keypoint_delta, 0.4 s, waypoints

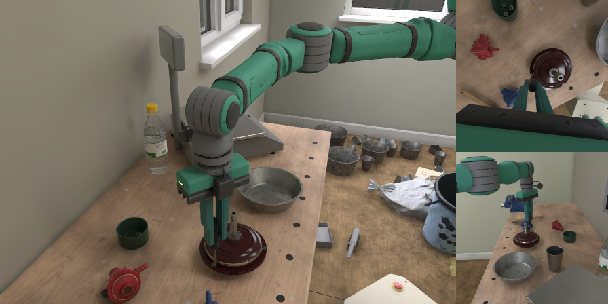R -23 508 545, 0 100 0, 85 0 53, 17. Camera 637, 0 50 87, 100 -1 0

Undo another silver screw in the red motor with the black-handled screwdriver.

R500500498528500491472500507
